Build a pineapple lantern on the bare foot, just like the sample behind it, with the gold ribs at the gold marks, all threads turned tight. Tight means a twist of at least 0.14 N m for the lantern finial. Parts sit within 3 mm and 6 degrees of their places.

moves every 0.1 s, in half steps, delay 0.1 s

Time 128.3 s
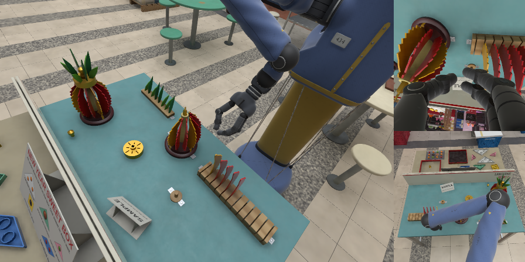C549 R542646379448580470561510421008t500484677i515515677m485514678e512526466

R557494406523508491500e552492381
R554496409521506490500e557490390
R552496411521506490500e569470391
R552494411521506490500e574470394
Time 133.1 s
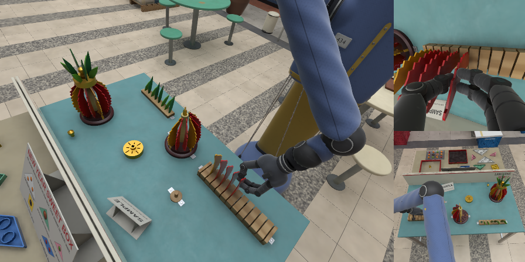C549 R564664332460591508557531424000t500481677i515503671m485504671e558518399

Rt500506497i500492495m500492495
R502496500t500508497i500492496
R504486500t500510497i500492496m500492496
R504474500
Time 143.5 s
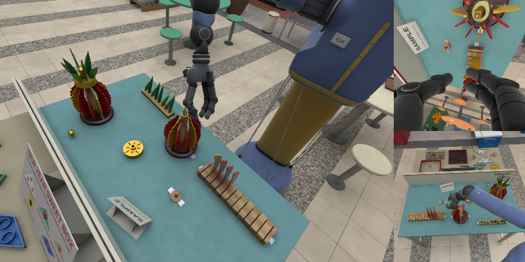C549 R520625376505585448585524546024t500476677i515522678m485523678e507534526

R580498455487564492500e491514439
R573498460489560493500e491510422
R566500463489554495500e494498407
R565500463490552497500
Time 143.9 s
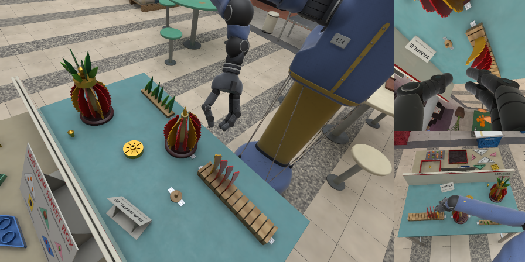C549 R534625367486581444598521506024t500476677i515522678m485523678e506535515

R560500464490548499500
R556498468492544499500
R549498473492540501500
R547498473494538501500e534460359
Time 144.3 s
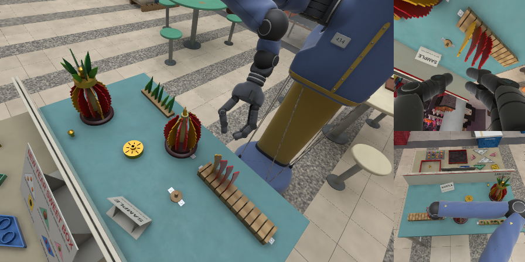C549 R547625359466577446593518467024t500476677i515522678m485523678e508529481

R547500473494538501500
R543500475496536502500
R539502478496532504500
R534502480498530504500e564456378
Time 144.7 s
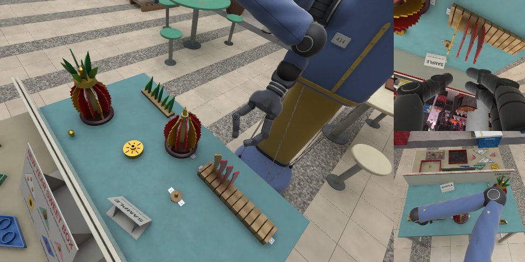C549 R554625354454575452583516446024t500476677i515522678m485523678e516522458

R534504482498528504500e584428379
R534504480498530504500e598416380
R534504480498530504500e601424390
R532528481498528504500e599460392
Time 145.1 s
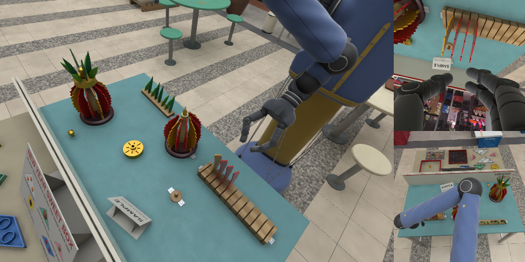C549 R561627350443572459569515429024t500476677i515522678m485523678e533509432

R530570483498526504500e591508387
R521600488498520502500e584526397
R509608493e580514416
R499594494e572502436
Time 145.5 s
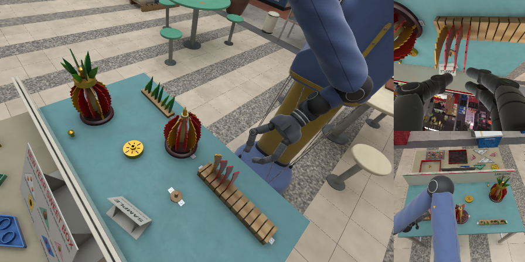C549 R566640346435569468555514418024t500476677i515522678m485523678e554506409

R489570491e536516464
R491540491e501524488
R496518498e488518503
hold
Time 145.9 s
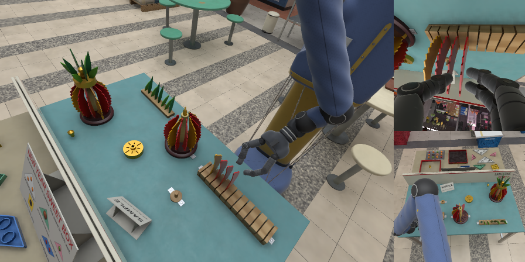C549 R564656344435569469554514417024t500476677i515522678m485523678e564509399

hold
hold
hold
R502498498t500501500i500499500m500499500
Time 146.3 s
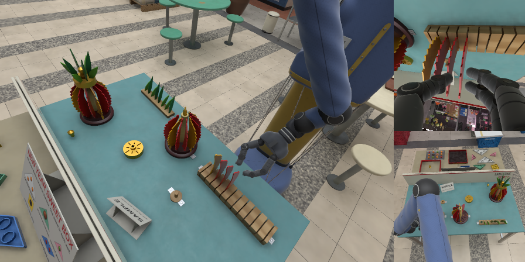C549 R564657344435569469555514417024t500476677i515522678m485523678e564509399

R495506493t500505500i500495500m500495500
R487516487
R487516487t500505500i500495500m500495500
R491512489t500503499i500497499m500497499
